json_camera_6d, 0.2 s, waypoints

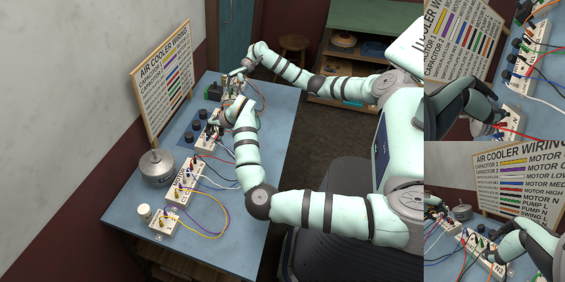R 92 -209 1082, -5 100 3, -100 -5 8, 12, tips 12 22 104, 13 56 105, 5 37 62. L 3 -9 930, -16 79 59, 73 50 -46, 12, tips 13 -22 104, 13 -57 105, 6 -36 62. Base. Camera 1581, -2 -68 -74
{"right": {"position": [0.092, -0.209, 1.082], "rotation": [-0.076, 0.021, -0.997, -0.996, -0.055, 0.075], "gripper": 0.012, "thumb": [0.012, 0.022, 0.104], "index": [0.013, 0.056, 0.105], "middle": [0.005, 0.037, 0.062]}, "left": {"position": [0.003, -0.009, 0.930], "rotation": [0.661, -0.357, 0.660, 0.732, 0.498, -0.464], "gripper": 0.012, "thumb": [0.013, -0.022, 0.104], "index": [0.013, -0.057, 0.105], "middle": [0.006, -0.036, 0.062]}, "base": [0.000, 0.000, 0.000]}

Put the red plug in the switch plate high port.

{"right": {"position": [0.092, -0.209, 1.082], "rotation": [-0.076, 0.022, -0.997, -0.996, -0.055, 0.075], "gripper": 0.012, "thumb": [0.012, 0.022, 0.104], "index": [0.013, 0.056, 0.105], "middle": [0.005, 0.037, 0.062]}, "left": {"position": [0.012, -0.016, 0.936], "rotation": [0.648, -0.269, 0.712, 0.726, 0.501, -0.471], "gripper": 0.012, "thumb": [0.013, -0.022, 0.104], "index": [0.013, -0.057, 0.105], "middle": [0.006, -0.036, 0.062]}, "base": [0.000, 0.000, 0.000]}
